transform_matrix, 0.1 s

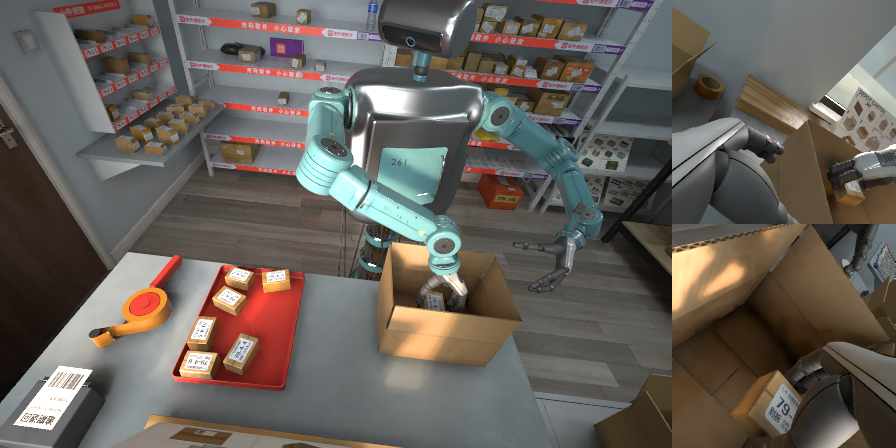R 463 -18 160, 6 -33 -94, 23 92 -31, 51, tips 15 14 124, 21 80 125, 4 80 125. L 413 238 228, -14 -96 -26, -96 6 27, 96, tips 15 12 123, 21 -106 124, 4 -106 126. Base. Camera 864 -359 797, -74 15 -66, 14 99 6
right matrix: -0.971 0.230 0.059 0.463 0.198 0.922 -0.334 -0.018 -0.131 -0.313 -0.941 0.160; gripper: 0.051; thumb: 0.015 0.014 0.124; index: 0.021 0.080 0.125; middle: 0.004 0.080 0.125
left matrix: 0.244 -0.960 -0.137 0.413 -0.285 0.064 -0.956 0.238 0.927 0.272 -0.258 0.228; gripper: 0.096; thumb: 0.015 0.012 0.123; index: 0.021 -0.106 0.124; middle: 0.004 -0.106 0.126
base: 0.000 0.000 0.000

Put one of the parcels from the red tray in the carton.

right matrix: -0.971 0.229 0.066 0.465 0.195 0.923 -0.331 -0.016 -0.137 -0.309 -0.941 0.105; gripper: 0.036; thumb: 0.016 0.029 0.122; index: 0.021 0.069 0.124; middle: 0.004 0.074 0.124
left matrix: 0.244 -0.960 -0.137 0.413 -0.284 0.065 -0.957 0.238 0.927 0.272 -0.257 0.228; index: 0.021 -0.105 0.124
